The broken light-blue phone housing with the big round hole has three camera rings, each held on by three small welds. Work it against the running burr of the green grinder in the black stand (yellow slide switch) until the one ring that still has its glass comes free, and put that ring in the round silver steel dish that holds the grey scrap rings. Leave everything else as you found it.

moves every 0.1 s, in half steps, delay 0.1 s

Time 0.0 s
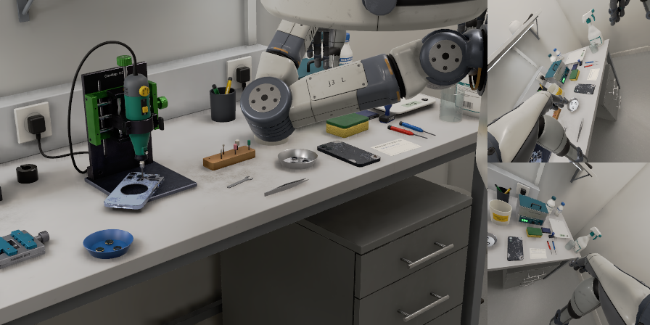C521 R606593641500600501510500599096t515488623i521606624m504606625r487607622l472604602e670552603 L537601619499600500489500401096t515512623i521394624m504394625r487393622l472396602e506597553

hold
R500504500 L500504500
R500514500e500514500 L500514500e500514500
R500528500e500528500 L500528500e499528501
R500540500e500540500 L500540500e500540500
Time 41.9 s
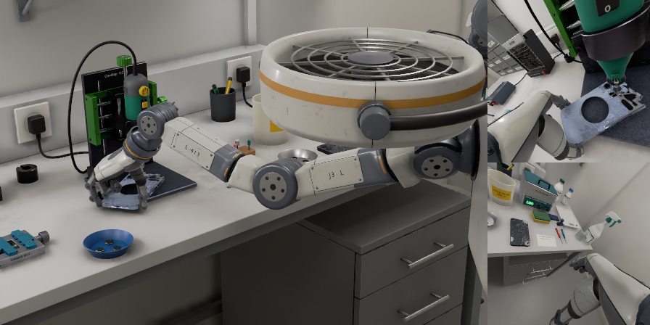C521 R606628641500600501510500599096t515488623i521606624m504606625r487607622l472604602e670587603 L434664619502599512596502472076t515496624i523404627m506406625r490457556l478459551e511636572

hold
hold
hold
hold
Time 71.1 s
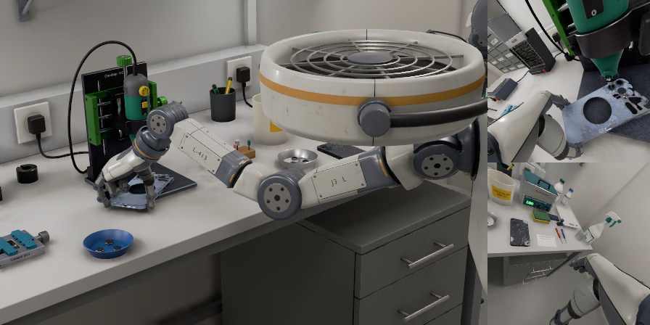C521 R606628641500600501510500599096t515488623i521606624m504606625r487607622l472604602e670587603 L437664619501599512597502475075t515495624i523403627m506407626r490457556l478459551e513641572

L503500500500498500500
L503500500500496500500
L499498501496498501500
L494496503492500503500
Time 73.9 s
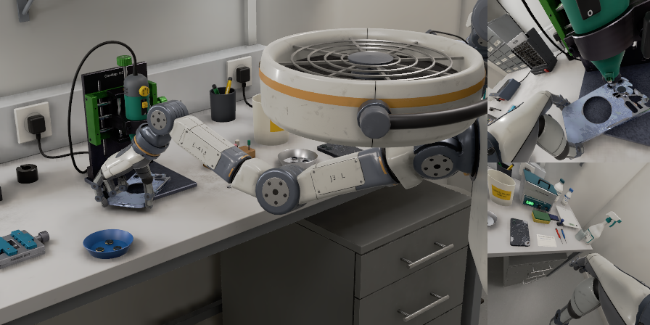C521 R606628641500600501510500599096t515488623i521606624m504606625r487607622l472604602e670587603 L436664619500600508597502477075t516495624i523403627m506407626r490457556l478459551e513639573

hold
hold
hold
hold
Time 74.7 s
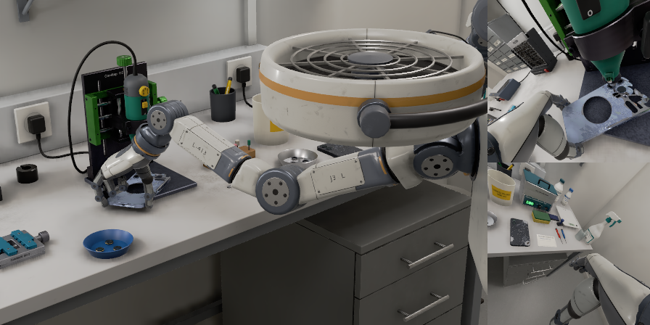C521 R606628641500600501510500599096t515488623i521606624m504606625r487607622l472604602e670587603 L436664619500600508597502477075t516495624i523403627m506407626r490457556l478459551e513639573

Lt499481499
hold
hold
hold
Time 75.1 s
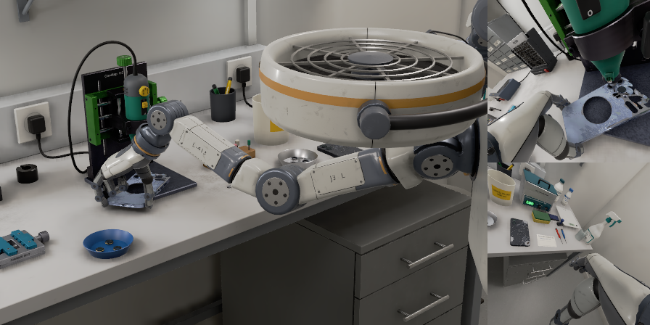C521 R606628641500600501510500599096t515488623i521606624m504606625r487607622l472604602e670587603 L436664619500600508597502477075t515495624i523403627m506407626r490457556l478459551e513639573

hold
hold
hold
hold
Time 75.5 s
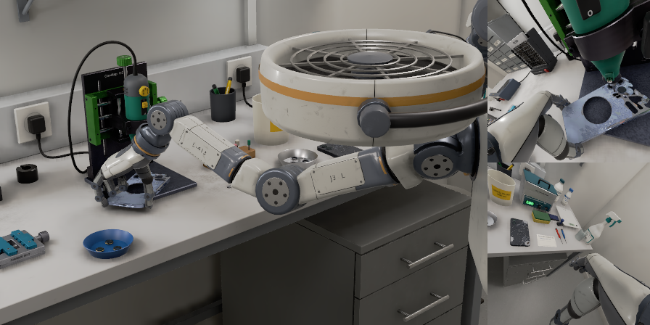C521 R606628641500600501510500599096t515488623i521606624m504606625r487607622l472604602e670587603 L436664619500600508597502477075t515495624i523403627m506407626r490457556l478459551e513639573

hold
hold
hold
hold
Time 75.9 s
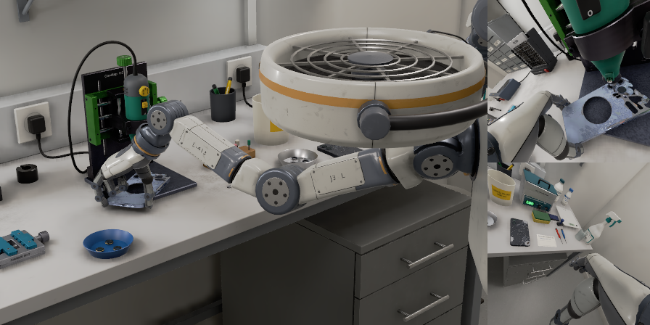C521 R606628641500600501510500599096t515488623i521606624m504606625r487607622l472604602e670587603 L436664619500600508597502477075t515495624i523403627m506407626r490457556l478459551e513639573

hold
hold
hold
hold
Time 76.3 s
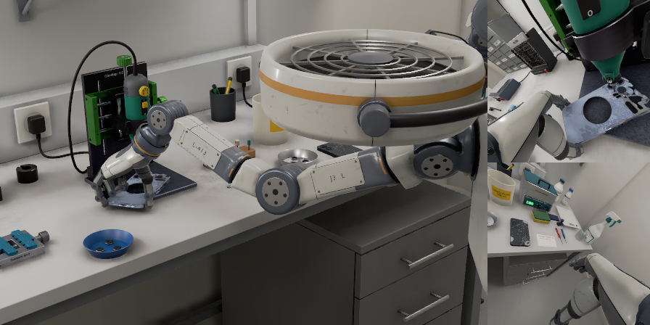C521 R606628641500600501510500599096t515488623i521606624m504606625r487607622l472604602e670587603 L436664619500600508597502477075t515495624i523403627m506407626r490457556l478459551e513639573

hold
hold
hold
hold
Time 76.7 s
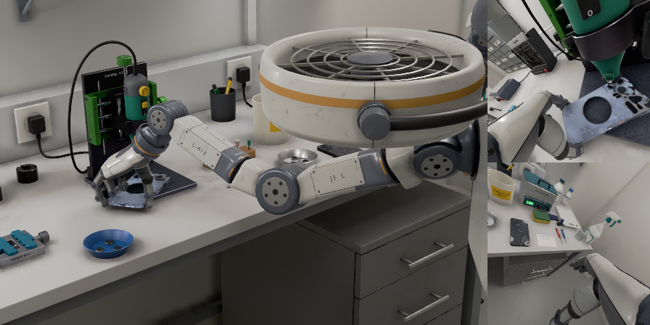C521 R606628641500600501510500599096t515488623i521606624m504606625r487607622l472604602e670587603 L436664619500600508597502477075t515495624i523403627m506407626r490457556l478459551e513639573

hold
hold
hold
hold
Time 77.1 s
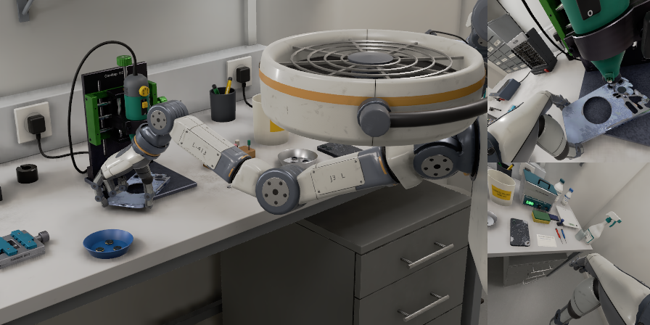C521 R606628641500600501510500599096t515488623i521606624m504606625r487607622l472604602e670587603 L436664619500600508597502477075t515495624i523403627m506407626r490457556l478459551e513639573

hold
hold
hold
hold
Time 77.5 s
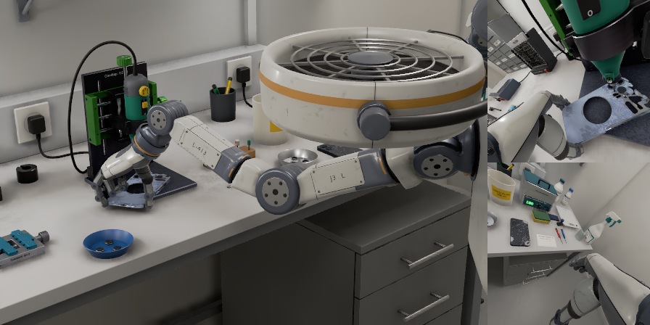C521 R606628641500600501510500599096t515488623i521606624m504606625r487607622l472604602e670587603 L436664619500600508597502477075t515495624i523403627m506407626r490457556l478459551e513639573

hold
hold
hold
Lt501486500i500504501m500510499
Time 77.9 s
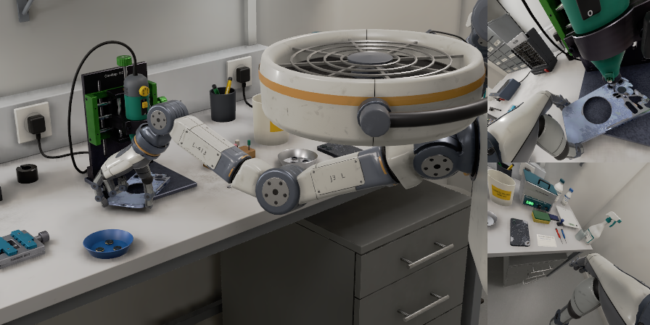C521 R606628641500600501510500599096t515488623i521606624m504606625r487607622l472604602e670587603 L436664619500600508597502477075t515495624i523403627m506407626r490457556l478459551e513639573

Lt500496500i500501500m500503500
Lt500501500i500499500m500499500
Lt500503500i500497499m500496500
Lt500506500i500495499m500495500
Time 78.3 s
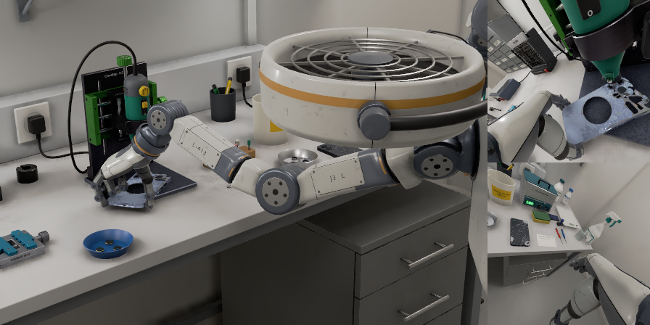C521 R606628641500600501510500599096t515488623i521606624m504606625r487607622l472604602e670587603 L436664619500600508597502477078t515497624i524402626m506405626r490457556l478459551e513639573

Lt500512500i500494499m500492500r500500503l500501504
Lt500509500i500495499m500496500r500501504l500501503
Lt500504500i500499500m500499500r500504505l501503504
Li500503500r500502505l501501504
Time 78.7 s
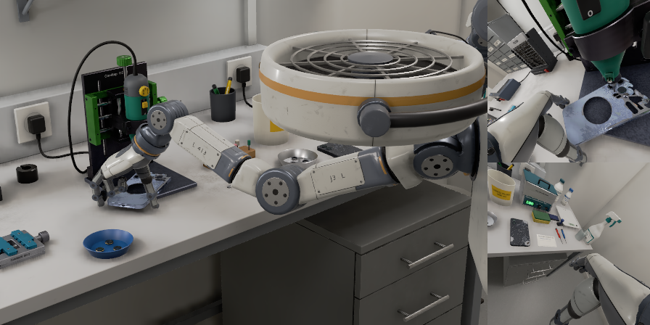C521 R606628641500600501510500599096t515488623i521606624m504606625r487607622l472604602e670587603 L436664619500600508597502477096t515508624i524396625m506398626r490458559l478460554e513639573

L499500501501502499500r500500504l501501504
L497498503501504499500i500501500r500499503
L497498503503506500500i501496499r500500502l500500502
L499498504503506500500
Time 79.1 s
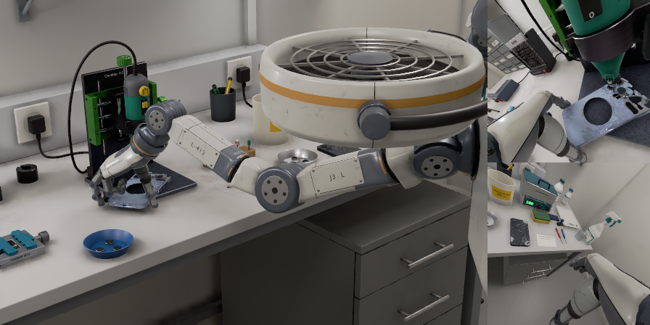C521 R606628641500600501510500599096t515488623i521606624m504606625r487607622l472604602e670587603 L436664620501600509597502475091t515507624i523403627m506399626r490459564l479461558e512639573

L499500504504504499500i500496498r500501501
L497500503503504500500i500500499
L499500501503504500500r500500501
L500500503501504499500
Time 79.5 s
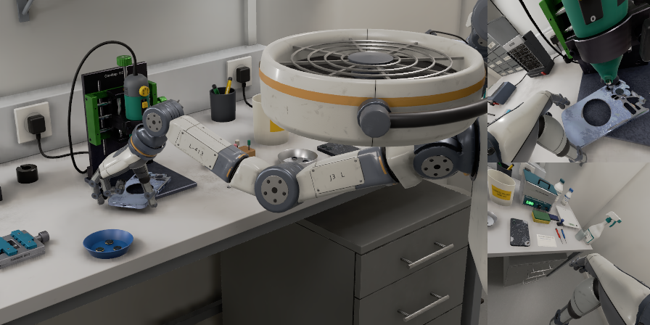C521 R606628641500600501510500599096t515488623i521606624m504606625r487607622l472604602e670587603 L436664620501599511596502472092t515507624i524399625m506399626r490460565l479461559e512638573

L500500503501504499500
hold
hold
Lt500495500i500506500m500504499
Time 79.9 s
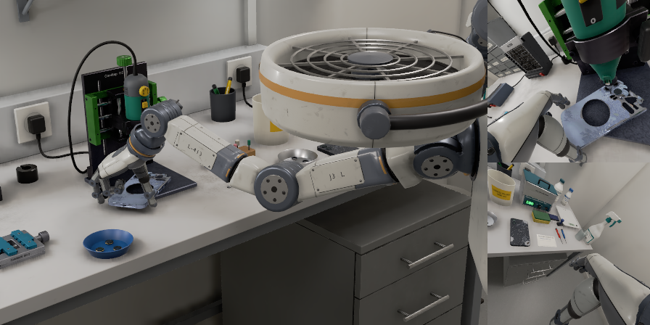C521 R606628641500600501510500599096t515488623i521606624m504606625r487607622l472604602e670587603 L436664621502599512595502469092t515507624i524399625m506399626r490460566l479461559e512638573

hold
Li500506500m500505500
Lt500496500i500506500m500506500
Lt500495500i500506500
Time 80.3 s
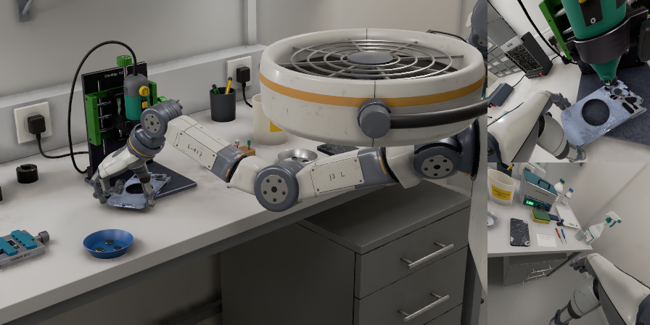C521 R606628641500600501510500599096t515488623i521606624m504606625r487607622l472604602e670587603 L436664621502599512595502470083t515502624i524406625m506403625r490460566l479461559e512638573

Lt499500500i500501500m500505500
Lm500505500
Lt500497500i500503500m500501500
Lt501484501i499508501m500504500r500500498l500500499
